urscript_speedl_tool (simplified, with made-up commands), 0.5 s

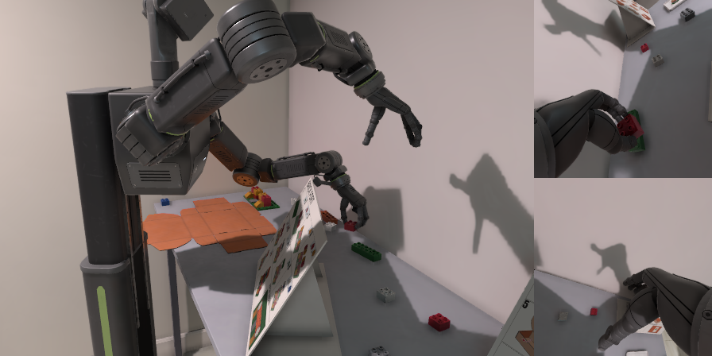R 261 161 858, 0 100 0, 100 0 -3, 81, tips 13 -10 103, 18 89 104, 3 90 105, -11 90 102, -24 88 86. L 256 469 1152, 0 100 -2, -78 1 63, 27, tips 12 -18 104, 20 -57 105, 5 -58 105, -8 -35 47, -18 -35 43. Base. Camera 570, 0 27 96, 100 0 0

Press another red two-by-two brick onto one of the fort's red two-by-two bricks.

right: speedl(in_tool([0.002, 0.000, 0.000, 0.00, 0.00, 0.00]), a=5)
right: rq_move(0)
right: set_thumb([0.000, 0.000, 0.000])
right: set_index([0.000, 0.000, 0.000])
right: set_middle([0.000, 0.000, 0.000])
right: set_ring([0.000, 0.000, 0.000])
right: set_little([0.000, 0.000, 0.000])
left: speedl(in_tool([-0.226, 0.333, 0.058, 0.00, -0.01, -0.86]), a=5)
left: rq_move(216)
left: set_thumb([0.000, 0.000, 0.000])
left: set_index([0.000, 0.000, 0.000])
left: set_middle([0.000, 0.000, 0.000])
left: set_ring([0.000, 0.000, 0.000])
left: set_little([0.000, 0.000, 0.000])
set_base([0.000, 0.000, 0.000])
